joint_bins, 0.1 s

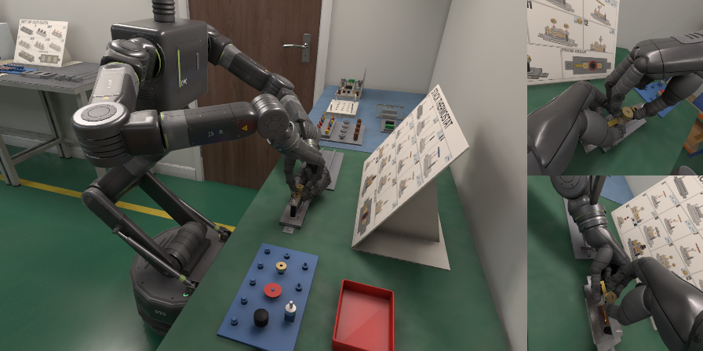R joints 71 63 -68 99 89 -58 -16, 510 -271 69, -1 0 -100, 68 73 -1, 22, tips 15 28 124, 24 66 125, 6 66 126, -10 40 66, -21 39 59. L joints 67 -1 -83 60 91 -17 41, 513 -266 34, -32 -82 -47, -93 36 0, 6, tips 15 -32 124, 15 -61 125, 7 -44 65, -10 -42 57, -21 -41 52. Torso joints 253. Base. Camera 628 -962 491, -25 83 -50, 95 30 1

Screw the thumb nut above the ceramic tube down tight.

128 127 128 127 129 127 126 34 128 128 128 128 127 128 128 127 128 128 128 128 128 128 128 128 128 128 128 128 128 128 0 128 128 128 128 128 128 128 128 128 128 128 128 128 128 128 128 128 128 128
